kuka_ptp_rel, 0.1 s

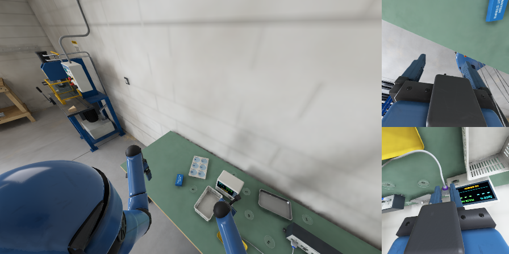R joints -37 2 89 -28 -75 -116, 483 -39 928, 50 -20 -84, 39 92 1, 24. L joints 44 13 100 0 -113 -44, 386 512 1032, 0 0 -100, 0 -100 0, 94. Torso joints 845. Base. Camera 108 38 1784, 71 34 -62, 43 -90 0

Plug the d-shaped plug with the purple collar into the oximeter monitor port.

R: PTP_REL {A1 -0.58, A2 0.80, A3 -3.95, A4 -1.95, A5 3.82, A6 1.04}
R: GRIP(0.5)
